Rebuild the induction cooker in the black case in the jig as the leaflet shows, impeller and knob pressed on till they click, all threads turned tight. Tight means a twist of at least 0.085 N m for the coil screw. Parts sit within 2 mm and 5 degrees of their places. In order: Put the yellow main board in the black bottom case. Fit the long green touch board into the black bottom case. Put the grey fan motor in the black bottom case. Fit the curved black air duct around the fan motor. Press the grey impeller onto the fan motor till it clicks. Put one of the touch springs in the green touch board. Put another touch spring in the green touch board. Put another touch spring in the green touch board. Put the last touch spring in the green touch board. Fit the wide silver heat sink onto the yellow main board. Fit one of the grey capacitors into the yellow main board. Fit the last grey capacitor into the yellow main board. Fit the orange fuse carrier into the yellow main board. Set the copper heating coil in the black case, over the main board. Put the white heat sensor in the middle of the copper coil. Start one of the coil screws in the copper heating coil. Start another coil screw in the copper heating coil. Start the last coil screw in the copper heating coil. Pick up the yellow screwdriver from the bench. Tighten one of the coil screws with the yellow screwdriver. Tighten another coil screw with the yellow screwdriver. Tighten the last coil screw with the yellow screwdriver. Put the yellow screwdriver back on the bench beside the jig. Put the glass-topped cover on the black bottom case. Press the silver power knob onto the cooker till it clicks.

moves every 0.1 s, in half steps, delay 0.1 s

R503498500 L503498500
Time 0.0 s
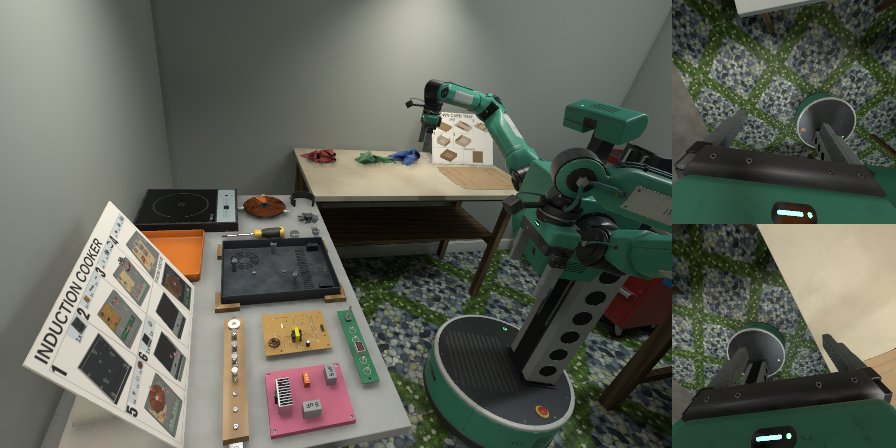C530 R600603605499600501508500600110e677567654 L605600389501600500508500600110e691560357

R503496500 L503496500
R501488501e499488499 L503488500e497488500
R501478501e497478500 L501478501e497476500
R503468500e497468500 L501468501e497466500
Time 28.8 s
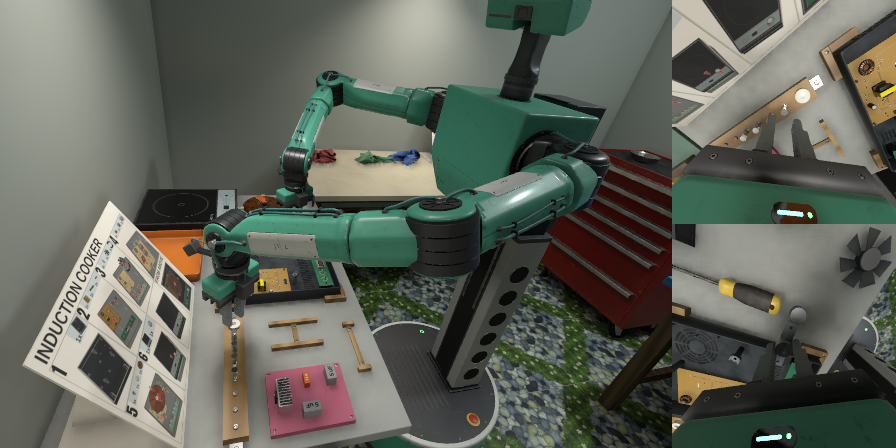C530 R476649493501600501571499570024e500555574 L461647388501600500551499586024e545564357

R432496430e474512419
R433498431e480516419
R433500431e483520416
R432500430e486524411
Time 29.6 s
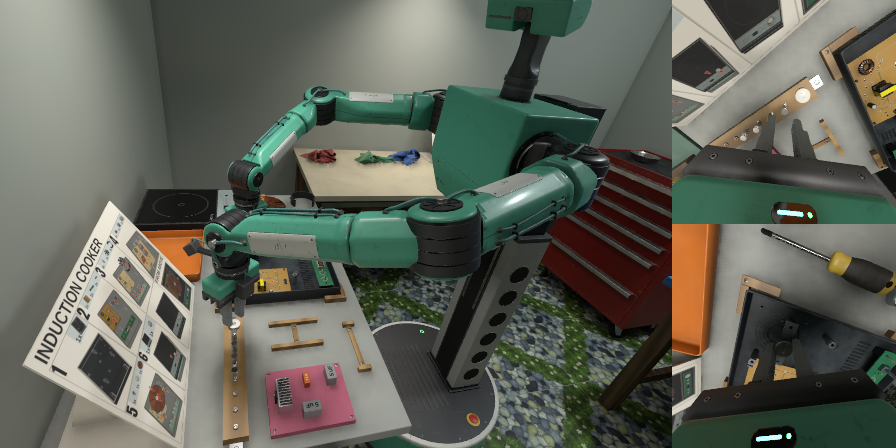C530 R448654465501600501571499570024e494565539 L462647388501600500551499586024e545563357

R497526497e503524483
Re503510494
R503498503499500501500
R501498501
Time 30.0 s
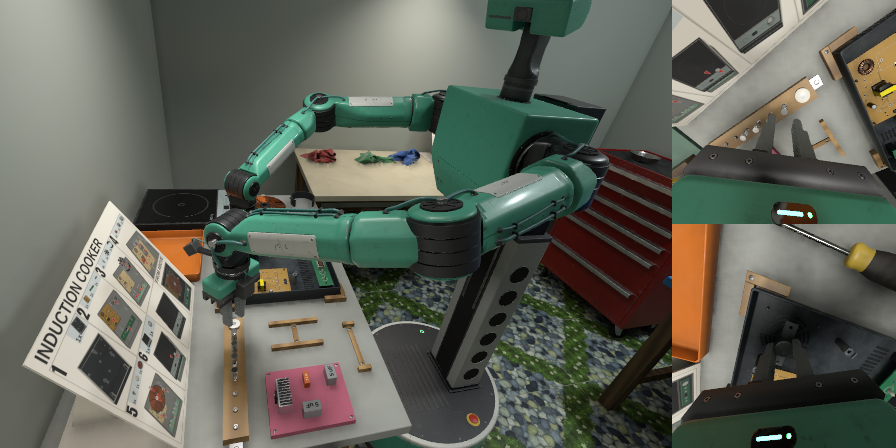C530 R448657465500600500571500570024e494567538 L462647388501600500551499586024e545563357

R501502501
R503510500499500499500
R504520501
R504518501
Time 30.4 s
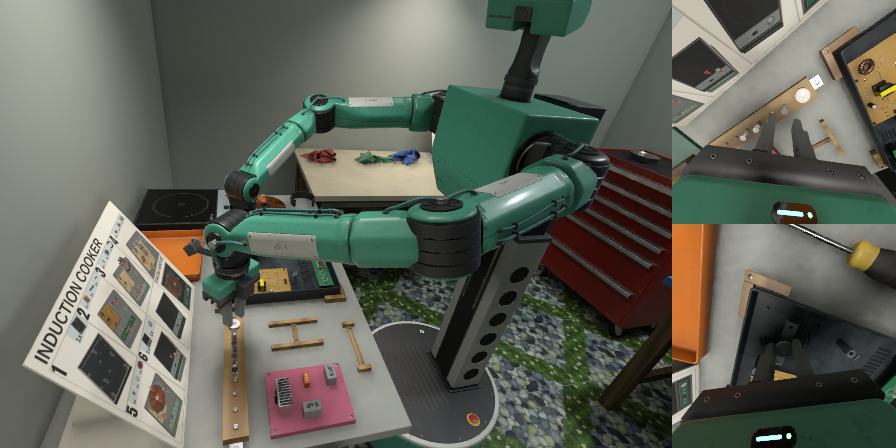C530 R448660465501600500571500570024e494569538 L462647388501600500551499586024e545563357

R504508501
R504508501
R501514501
hold
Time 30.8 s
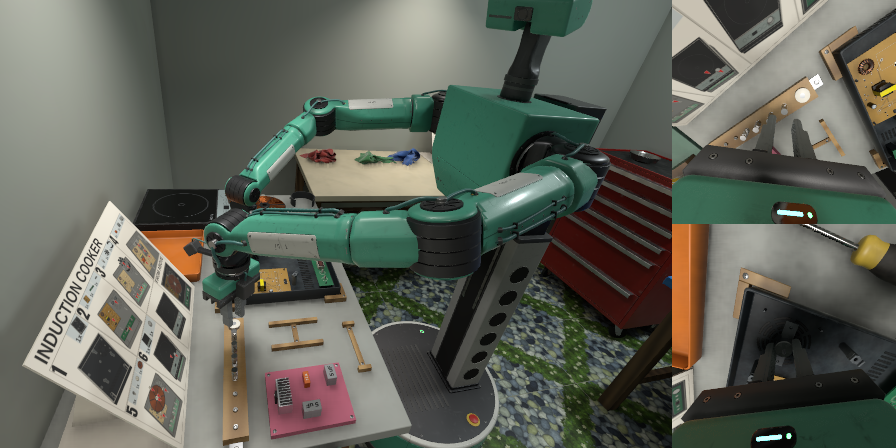C530 R448663465500600500571500570024e495571537 L462647388501600500551499586024e545563357

R501502501
hold
hold
R501502501499500499511
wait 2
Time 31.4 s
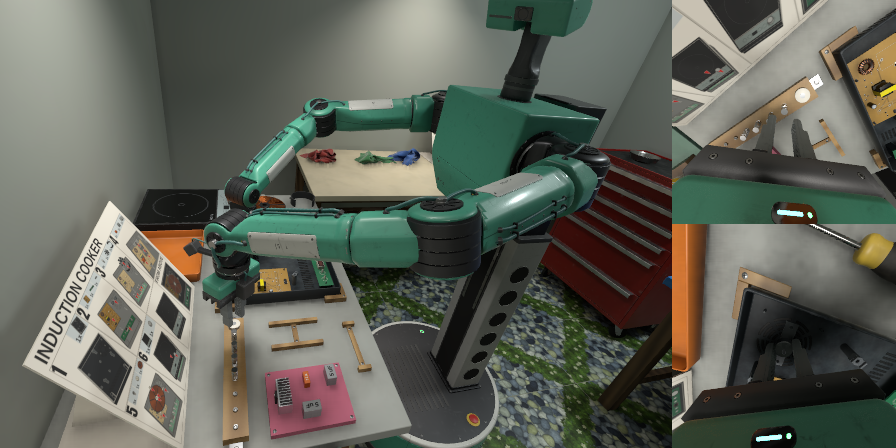C530 R448664465501600499571500570035e495572537 L462647388501600500551499586024e545563357

hold
R504480501
R504452504
R510434521501504501500e494460525
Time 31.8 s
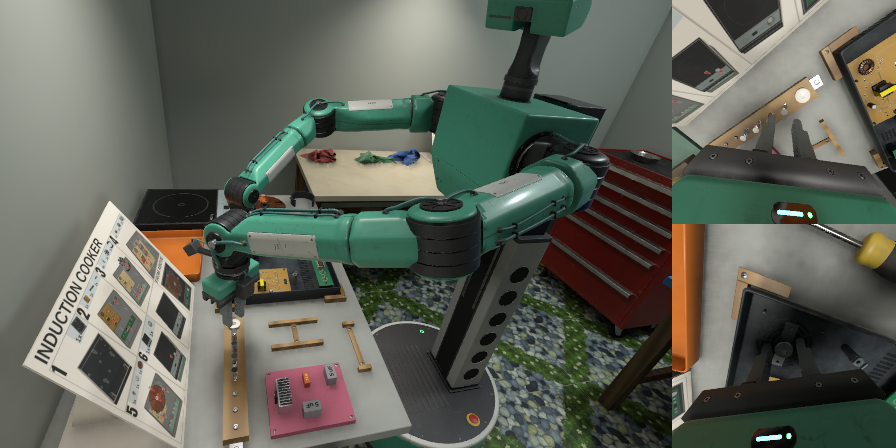C530 R448661465501600499571500570035e494569539 L462647388501600500551499586024e545563357

R522436548500508500500e498450558
R532454573500510500500
R537478590500512500500
R541496597501514499483
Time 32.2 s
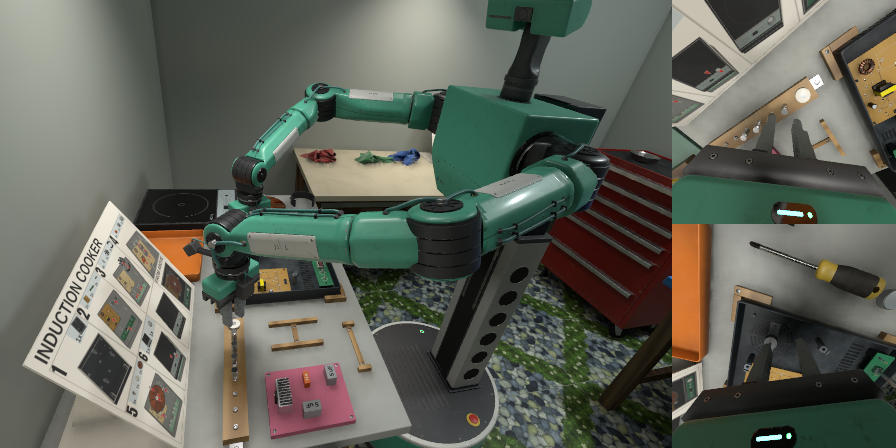C530 R453650476500600499576501566035e495560556 L462647388501600500551499586024e545563357

R543500598501516499500e520486589
R543498595500516500500e524484585
R543498595501514499500
R543498595501514499500
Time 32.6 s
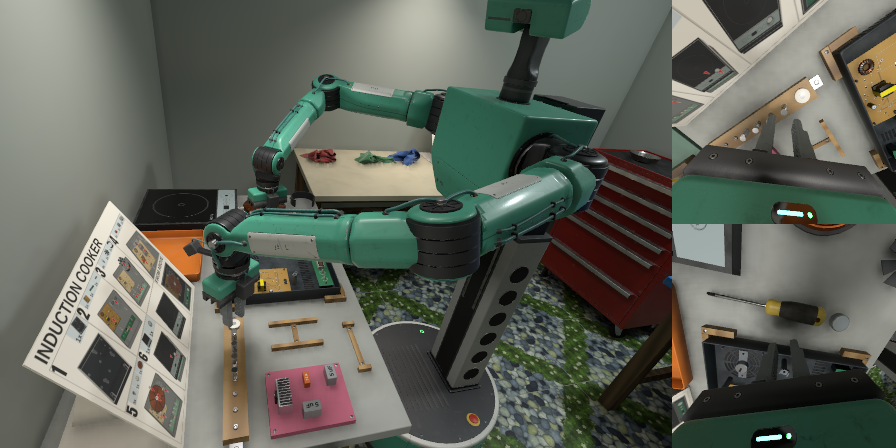C530 R462649497500600499583501556018e501556577 L462647388501600500551499586024e545563357

R544502597501514499500
R541500594500514500500
R541498594500514500500e547492577 Le497504506
R543498595501514499500
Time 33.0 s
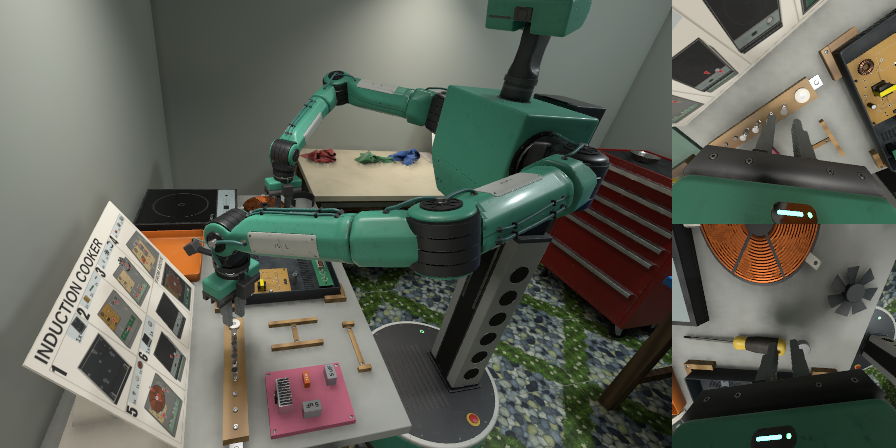C530 R471650518500600499588501547018e512555596 L462647388501600500551499586024e545563357

R541498594501514499500
R541500594500514500500
R543498592500514500500
R543498595503514500500
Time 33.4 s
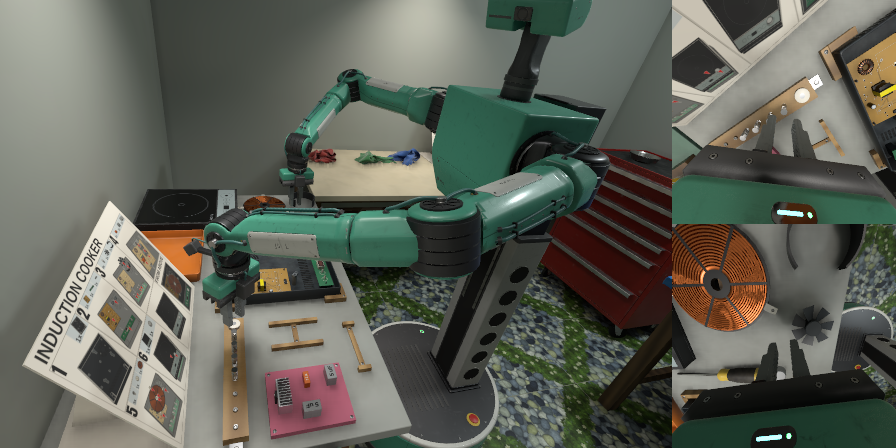C530 R480650540500600499593500537018e527555614 L462647388501600500551499586024e545564358

R541498594503514500500e576500558
R541498591500514500500
R541498591500514500500
R537500584503512500500
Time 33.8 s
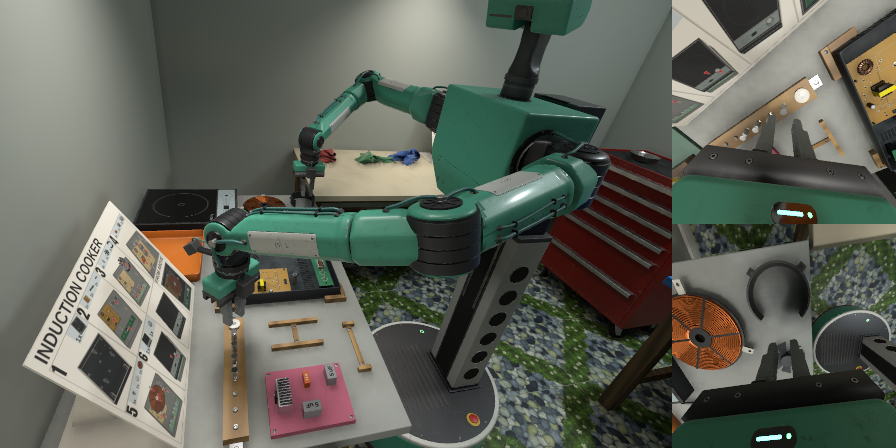C530 R489650560500600500596500527018e547556627 L462647388501600500551499586024e545563358

R529498564503510500500
R521498541500508500500
R510498516
hold
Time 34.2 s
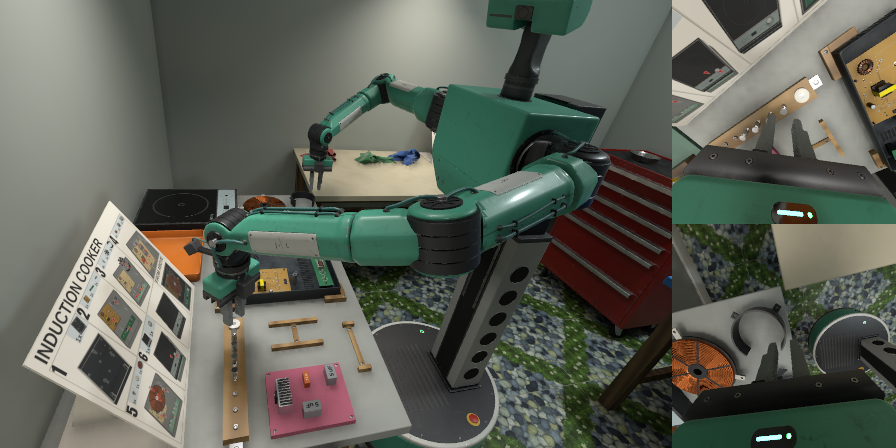C530 R494650573499600500598501520018e557557632 L462647388501600500551499586024e545563358

hold
hold
hold
hold
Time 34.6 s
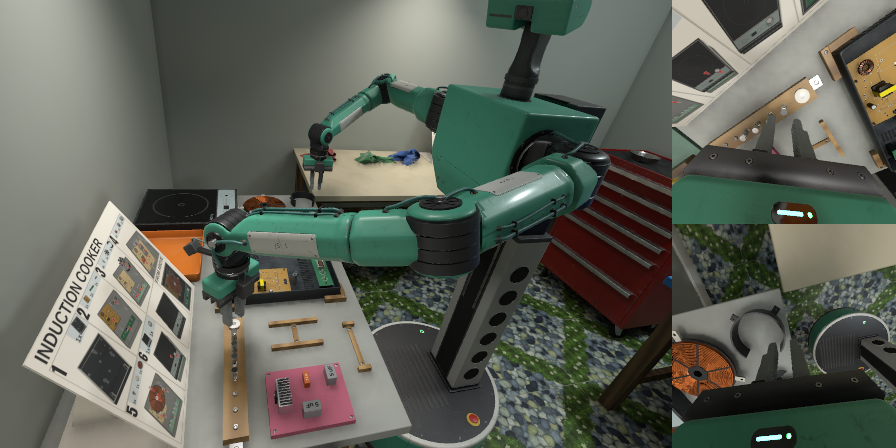C530 R494650573500600500598500520018e557557632 L462647389501600500551499586024e545563358

R504494499
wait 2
R501498499
hold
R501502499
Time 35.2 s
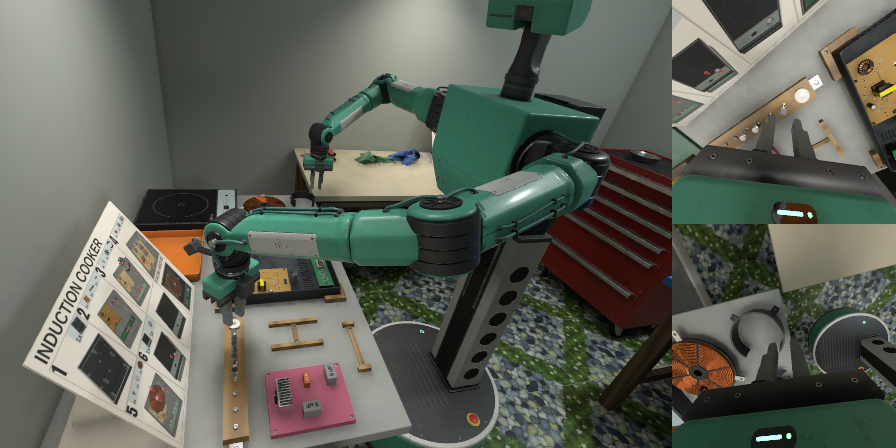C530 R494650573500600500598500520018e557557632 L462647388501600500551499586024e545563358

R503518500500498500500
R503536503500496500500
R501542501
R500536500
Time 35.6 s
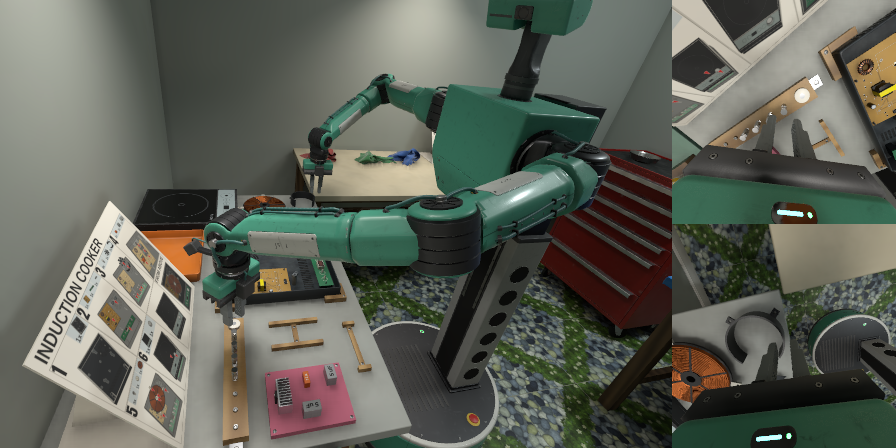C530 R494657573500600500597500522018e554558631 L462647388501600500551499586024e545563358

R503530500
R504524499
R503514500
hold
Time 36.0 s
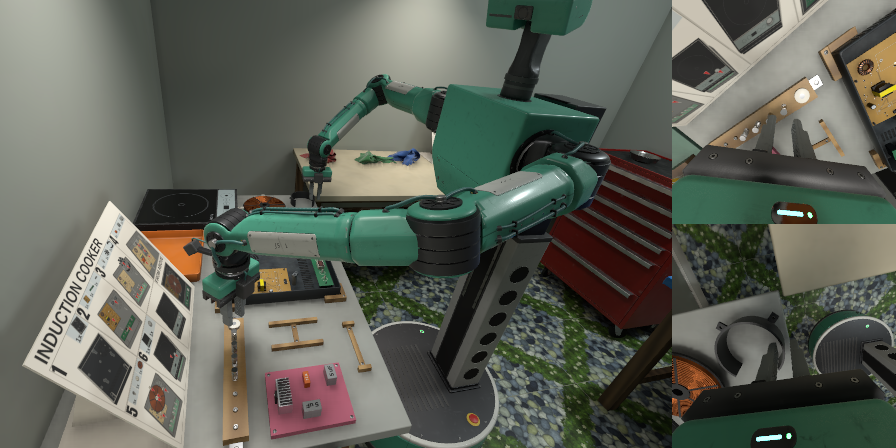C530 R494663574500600500597500522018e552559629 L462647388501600500551499586024e545563358

hold
R503496497500500500482
hold
R501498499
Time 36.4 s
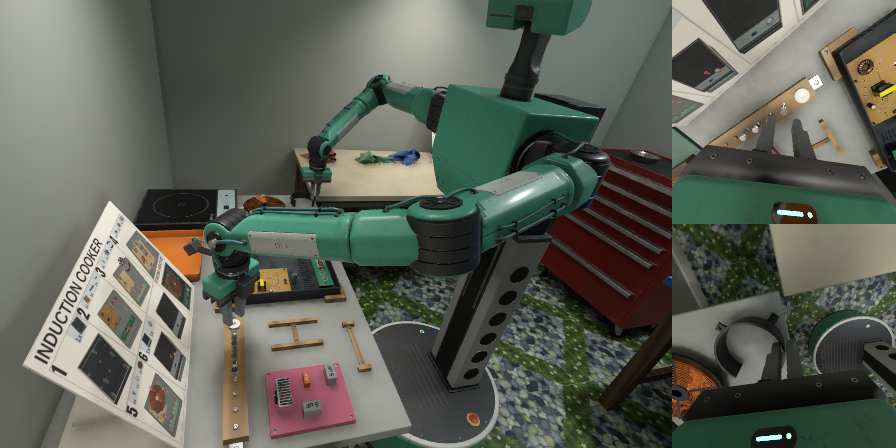C530 R494662573500600500597500522003e552559629 L462647388501600500551499586024e545563358

hold
R503492500
R503466500
R500436494
R492424469
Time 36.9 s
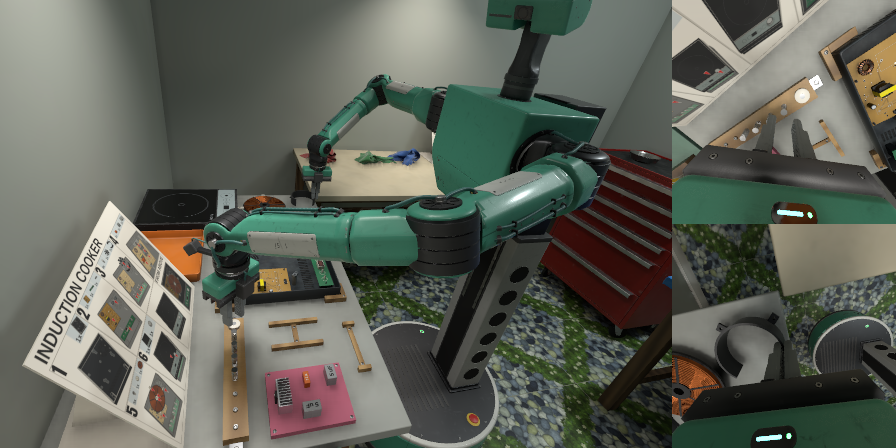C530 R494658574500600500598500522003e555558631 L461647388501600500551499586024e545563358

R484430440500498500500
R474458413
R469484399
R467496395e398494438
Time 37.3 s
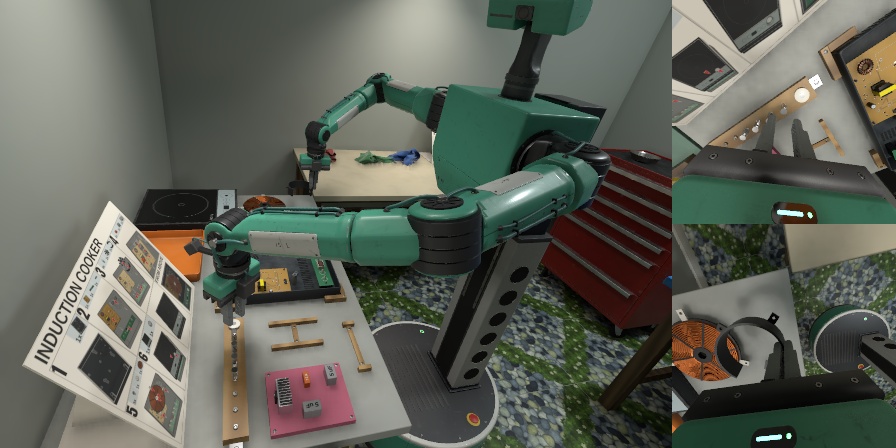C530 R490646559500600500597500523003e542557624 L462647388501600500551499586024e545563358

R470498395500498500500e403494429
R472496394e406496424
R470496395e413500420
R469496396e419500414
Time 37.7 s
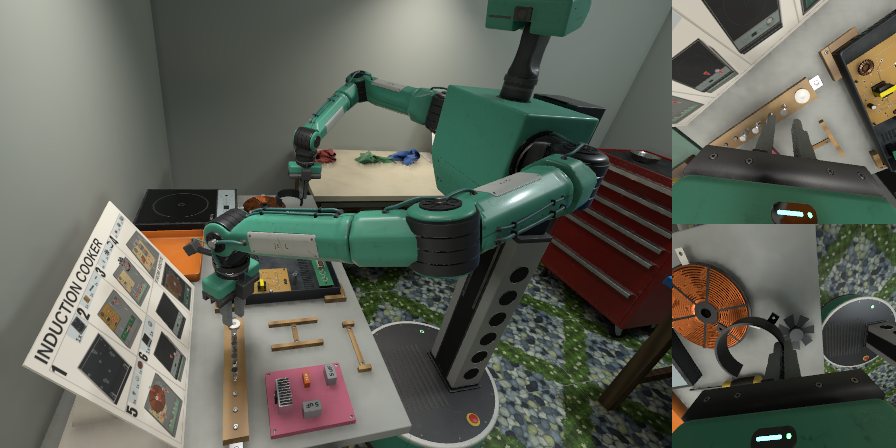C530 R482646536500600500597500524003e522556609 L462647388501600500551499586024e545564358

R469498396
R469498396
R470498395
R469496396501498501500e443504402
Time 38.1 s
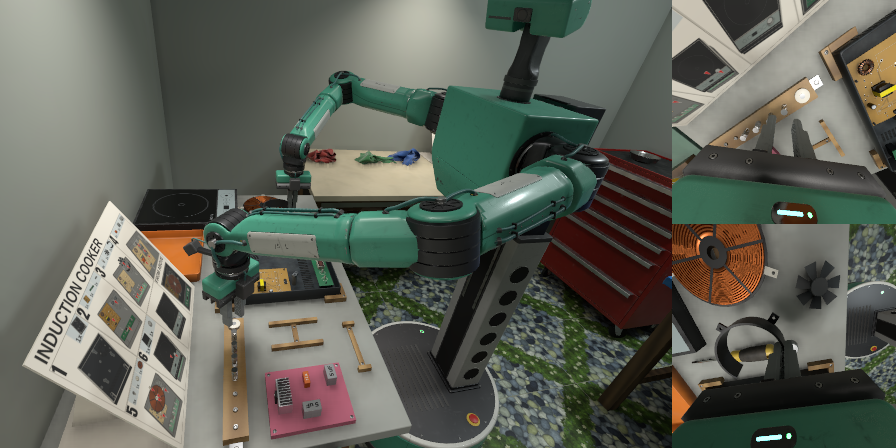C530 R474646513500600500597500524003e508557590 L462647388501600500551499586024e545564357

R469496396e449504396
R467496395499498501500e457508399
R467498395e463514396
R469498396e470516398
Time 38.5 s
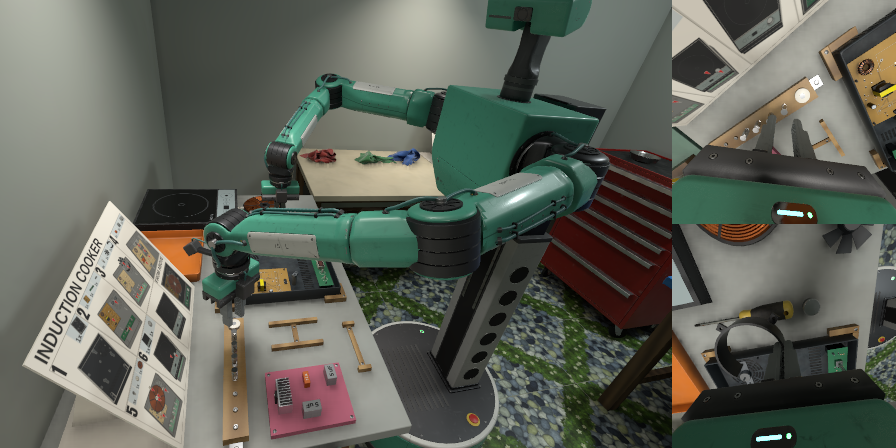C530 R467646489500600501597500525003e498558568 L462647388501600500551499586024e545564357

R470502401e477518399 Le496500507
R476510420
R485518445
R493514473
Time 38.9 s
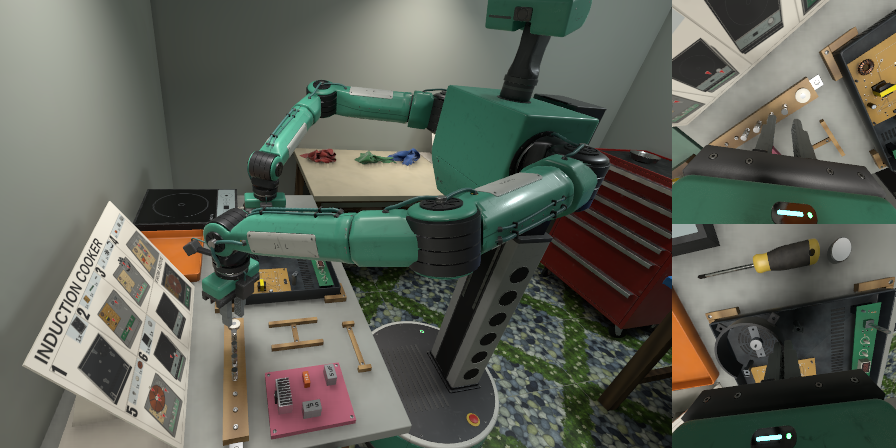C530 R460647470500600501597500525003e494562550 L462647388501600500551499586024e545563357

hold
R501498501
hold
hold
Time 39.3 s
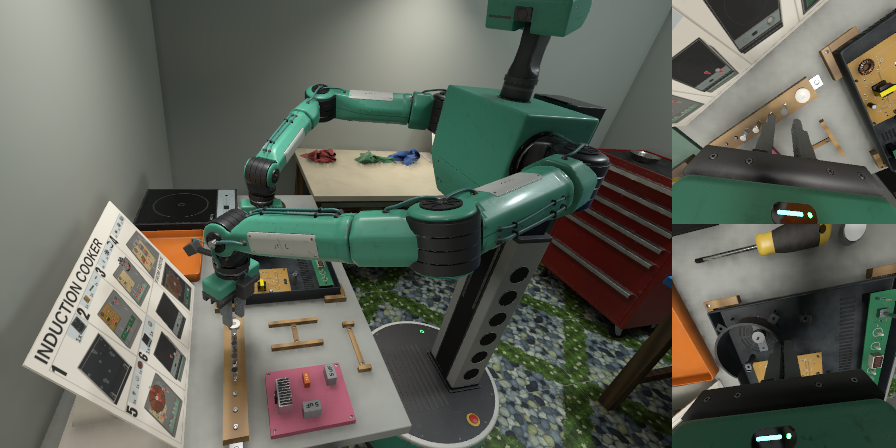C530 R460649467500600500597500525003e494562548 L462647388501600500551499586024e545563357

hold
R501500504
hold
hold
hold
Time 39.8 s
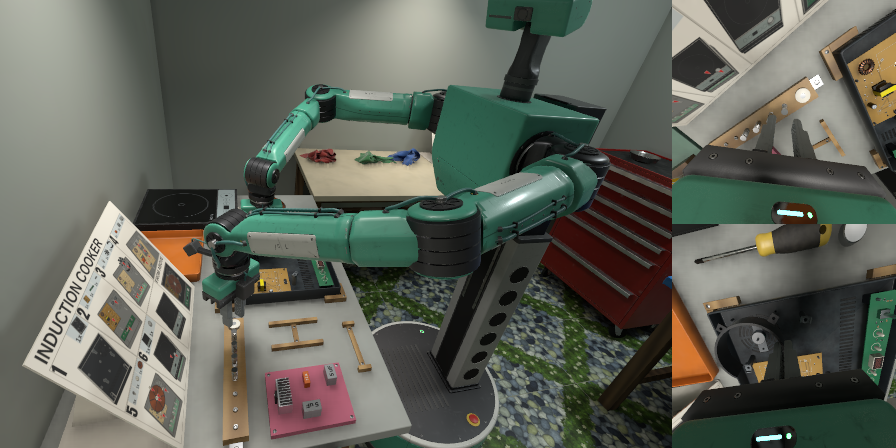C530 R460649468500600500597500525003e494562549 L462647388501600500551499586024e545563357

R501504501
R500512500499502501500
R501524499
R503532500
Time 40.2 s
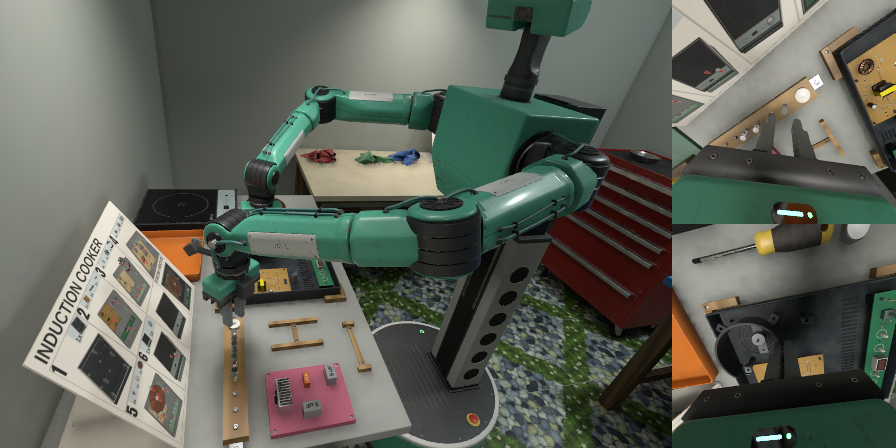C530 R459652467499600500597501524003e494564548 L462647388501600500551499586024e545563357

R501532501
R501524501
R503516500
R503508500
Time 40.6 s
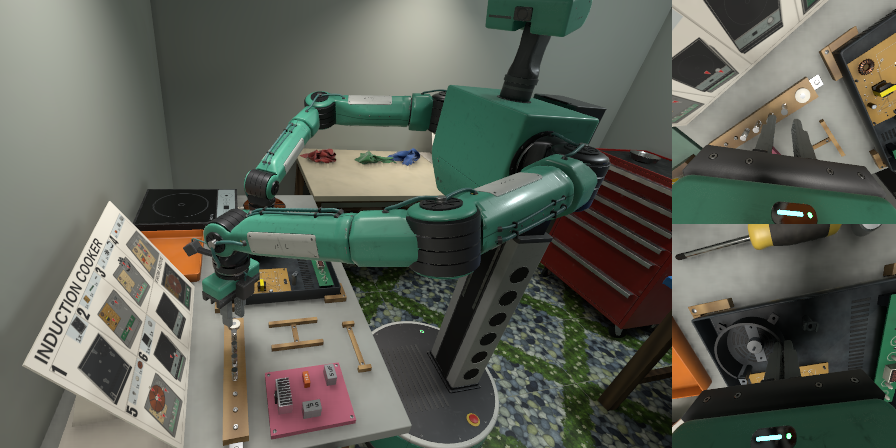C530 R459658468499600500597501524003e495568547 L462647388501600500551499586024e545563357

R501508501e500504492
R501512501e499506487
hold
R503502500
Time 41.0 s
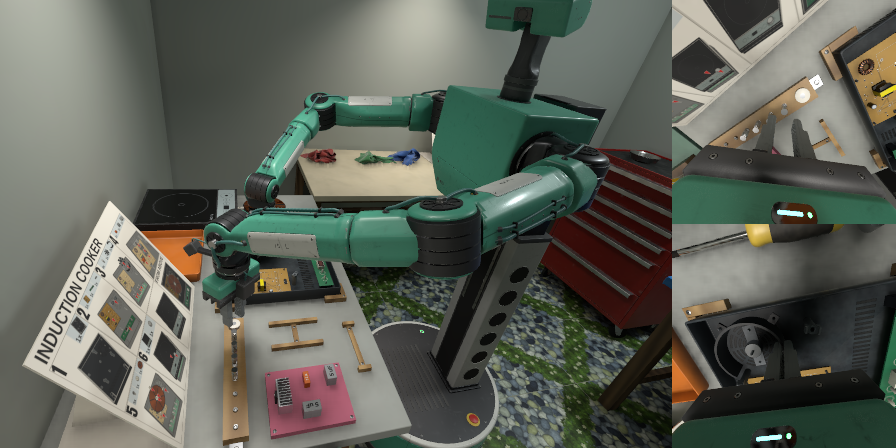C530 R459660468499600500597501524003e495568546 L462647388501600500551499586024e545563357

hold
hold
R503502500500502500511
hold
R501500501500500500500
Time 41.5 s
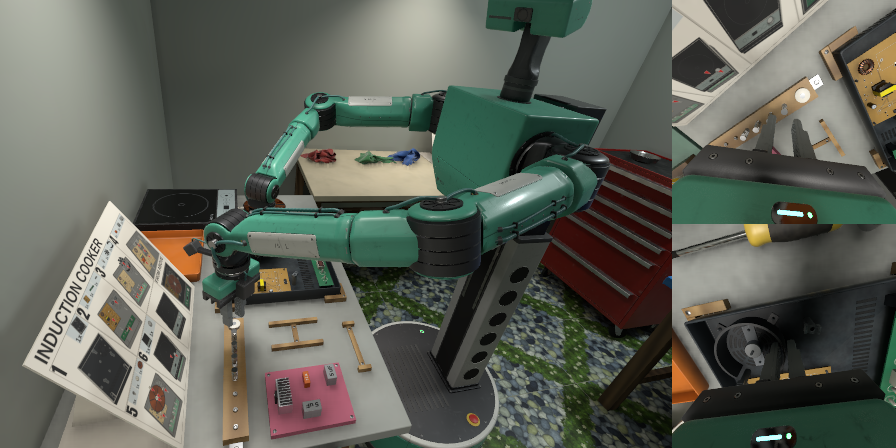C530 R459661467499600500597501523014e495569546 L462647388501600500551499586024e545563357

hold
R503490503
R504466504500498500500
R507442513500492500500
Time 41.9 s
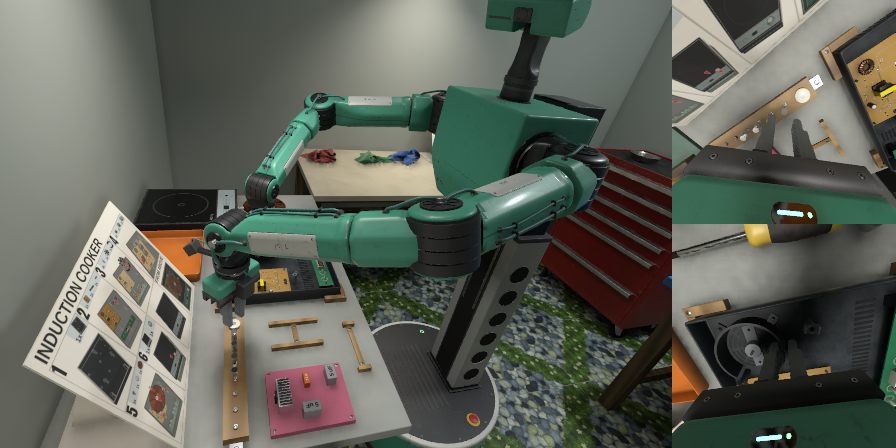C530 R460658468499600500597501524014e495567548 L462647388501600500551499586024e545563357

R521446544500472500500
R534464578500452500500e510472579
R541484597500442500500e517478589
R544494602500436500530e524486594
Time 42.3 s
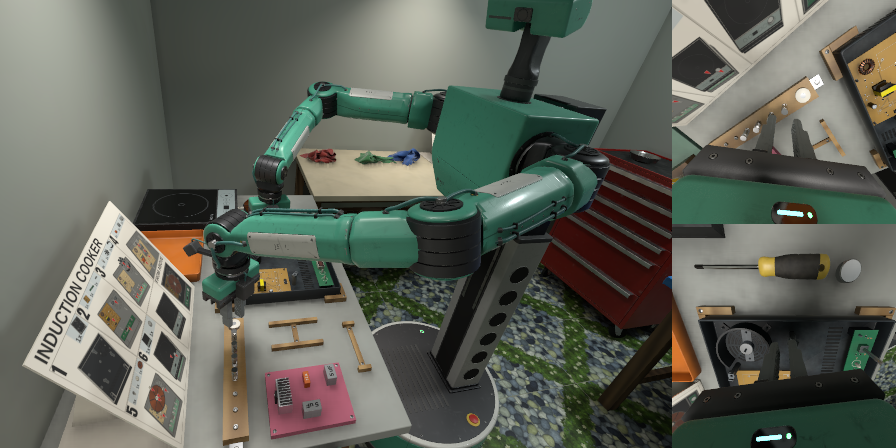C530 R466649482499600500585501553014e497560564 L462647388501600500551499586024e545563357

R545500601501436499500e530490594
R545500601501436499500e534492590
R545498598500436500500e539490585
R545498601500436500500
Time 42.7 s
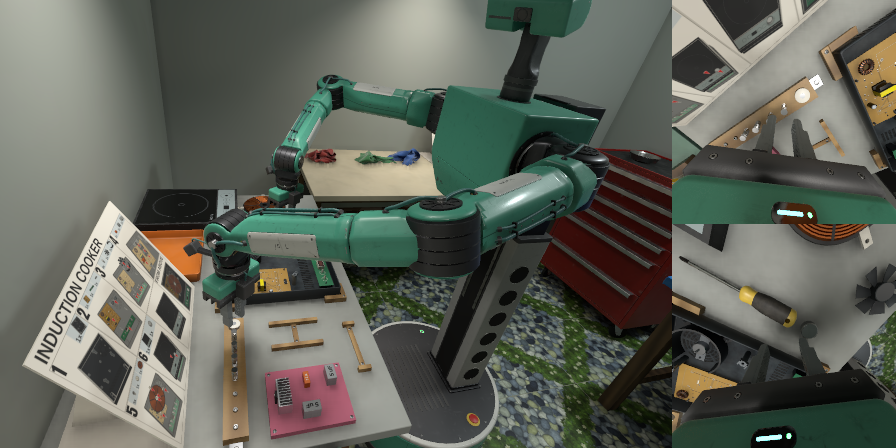C530 R475650504499600499550501587044e505557585 L462647388501600500551499586024e545563357

R547500602501436499500
R544498600501438499500
R544498600501436499500
R543500595500438500500e563492573 Le497504506
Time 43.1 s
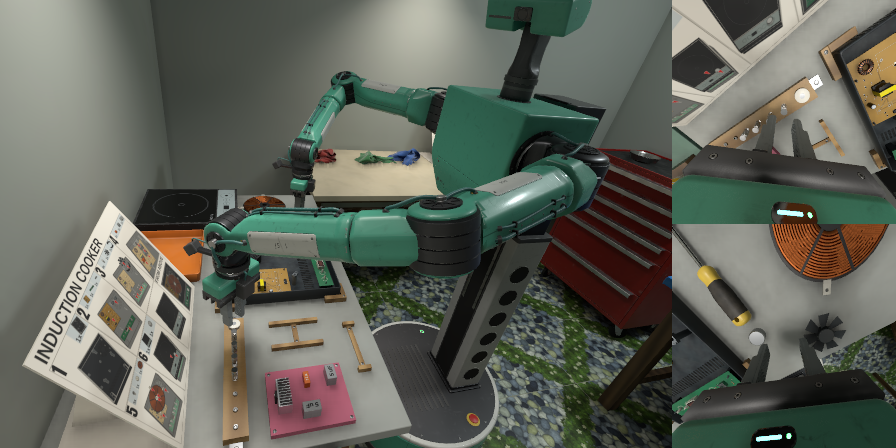C530 R485650526499600500503500600044e519556605 L462647388501600500551499586024e545563358

R537510578500450500500
R526514555500464500500
R515512530501480499500
hold
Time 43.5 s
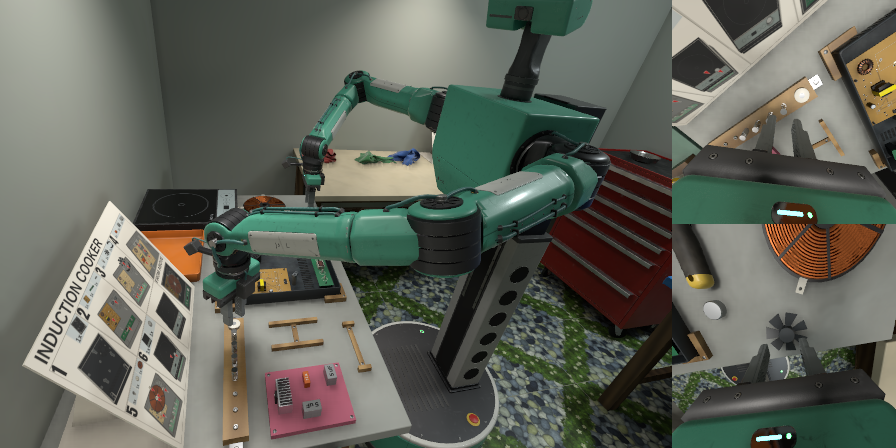C530 R491652539500600499475500597044e528556614 L462647388501600500551499586024e545563358

hold
hold
hold
hold
R503496497
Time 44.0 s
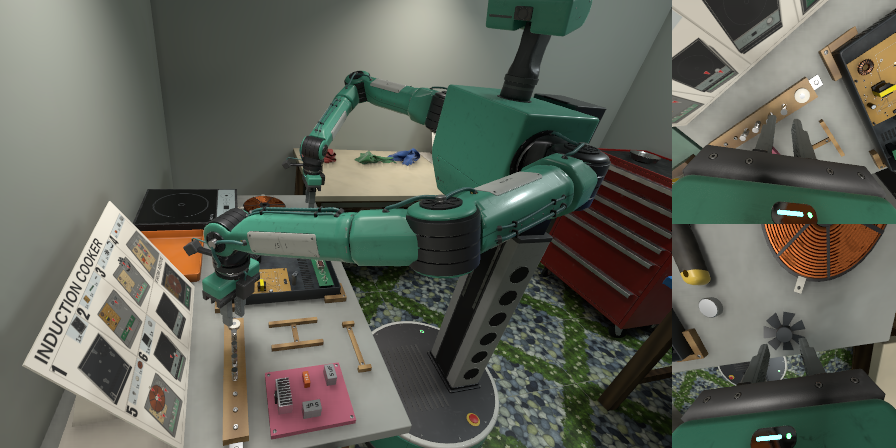C530 R491652539500600500475500597044e528556614 L462647388501600500551499586024e545563358

hold
hold
hold
R503516500
R501534501
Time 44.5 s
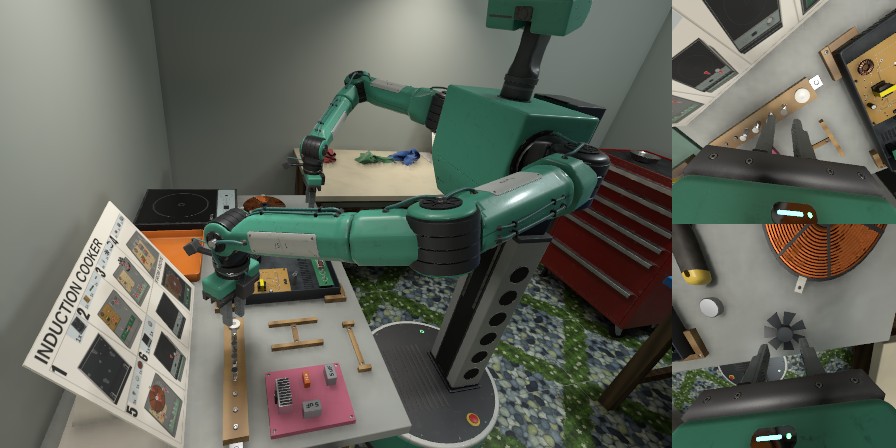C530 R491653539500600500475500597044e528557614 L462647388501600500551499586024e545563358

R501540501
R501536499501500501500
R501528499
R503522500
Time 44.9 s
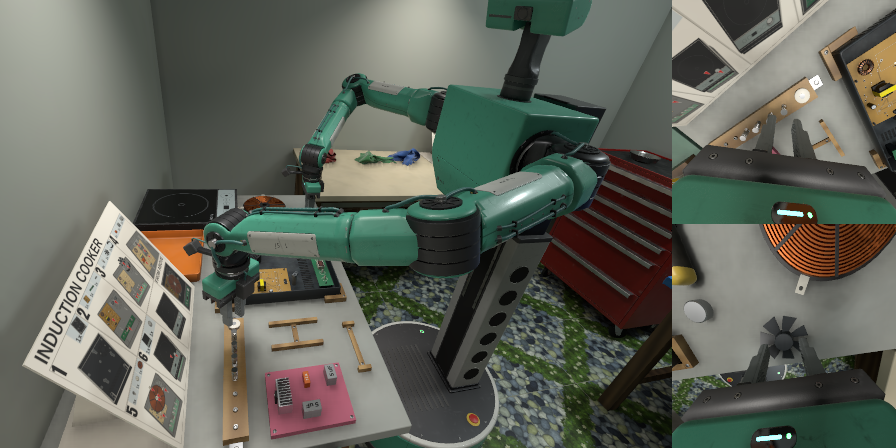C530 R490661539500600501474499597044e525560612 L462647388501600500551499586024e545563358

R503512500
hold
hold
R501496499500500500460
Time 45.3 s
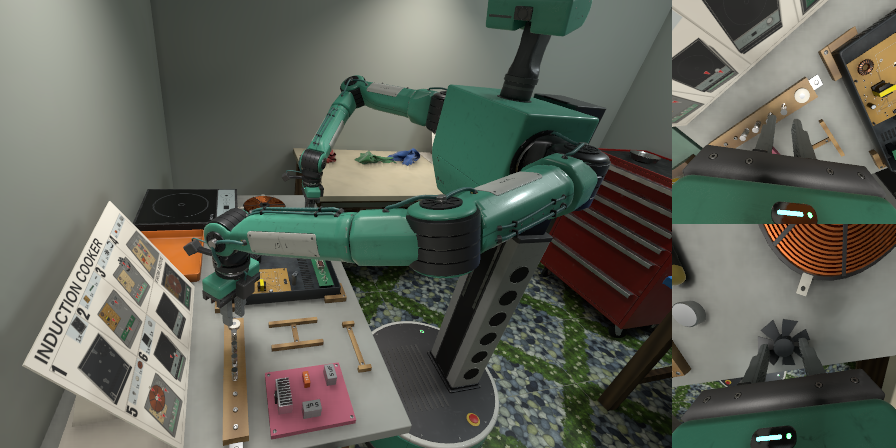C530 R490664540500600501475499597044e525561611 L462647388501600500551499586024e545563358

R501498499500500500460
R503498500500500500464
hold
R501492499
R501466499e500484500
